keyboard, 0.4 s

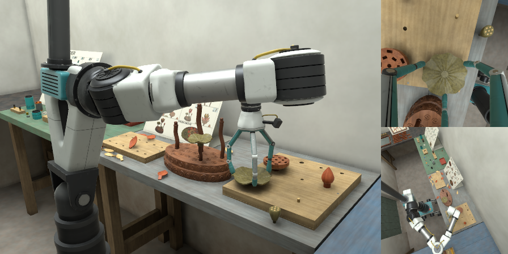R 173 477 977, 2 100 -7, -89 -1 -45, 115, tips 0 -64 199, 55 32 199, -55 32 200. Base. Camera 543, -1 31 95, 100 4 0

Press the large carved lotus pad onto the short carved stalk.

> a1 r13 x15
